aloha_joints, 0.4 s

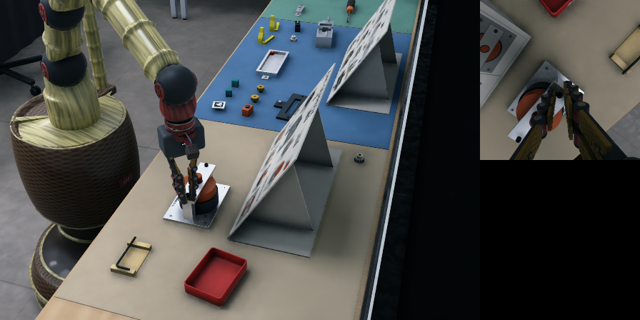R joints 22 23 16 75 0 66 -167, 643 -246 92, 0 0 -100, -58 -82 0, 14. Torso joints 23. Base. Camera 1273 -1042 933, -42 68 -60, 86 51 -2
[0.385, 0.405, 0.280, 1.307, 0.005, 1.149, -2.915, 0.10, 0.023, 0.000, 0.000, 0.000]

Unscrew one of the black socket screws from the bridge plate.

[0.385, 0.405, 0.279, 1.303, 0.006, 1.155, -2.484, 0.10, 0.023, 0.000, 0.000, 0.000]
